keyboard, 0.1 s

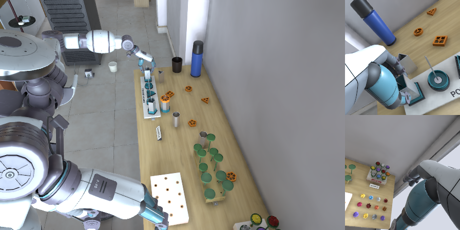R -93 484 177, 0 100 0, 99 0 -12, 119, tips 21 -14 152, 30 130 154, 6 130 155. L -181 991 1399, -1 100 0, -99 -1 -16, 34, tips 22 -29 153, 33 -83 154, 9 -83 154. Base. Camera 1931, 0 72 69, 100 0 0

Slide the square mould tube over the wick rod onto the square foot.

-
